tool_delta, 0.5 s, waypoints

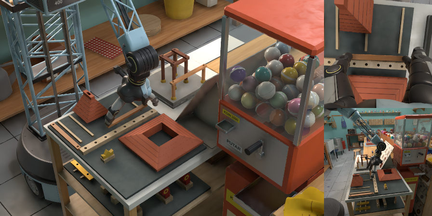R -150 1126 1435, -24 93 28, 74 -1 67, 142, tips 0 -85 176, 30 103 173, 0 81 178, -30 107 170. Camera 2041, -1 62 79, 100 2 0

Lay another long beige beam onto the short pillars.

R573573423515501460485t500514503i500505497m500479504r500490506
